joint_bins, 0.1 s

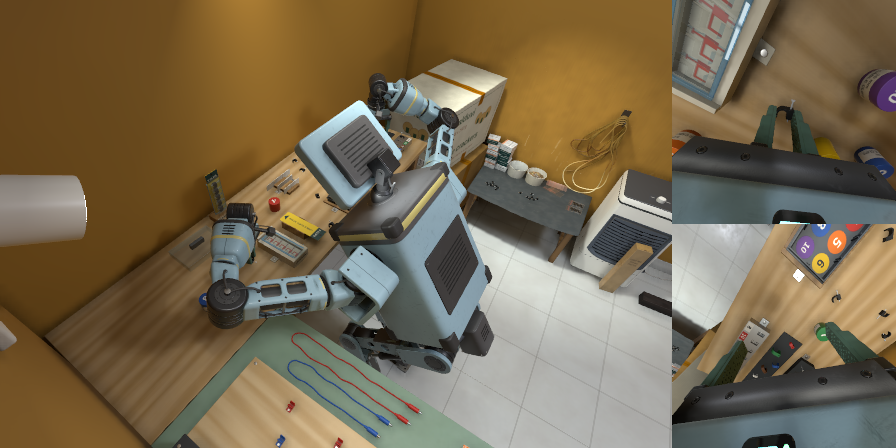R joints 165 71 -97 104 -69 115 -105, 433 -416 1006, 0 1 -100, 62 78 1, 110. L joints 144 57 -101 114 -80 89 -102, 483 278 844, 0 -1 -100, -38 93 -1, 22. Torso joints 256. Base. Camera -191 766 1827, 39 -58 -72, -82 -58 3

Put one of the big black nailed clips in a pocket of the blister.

128 128 128 128 128 128 128 255 132 124 131 126 133 132 154 42 128 128 128 128
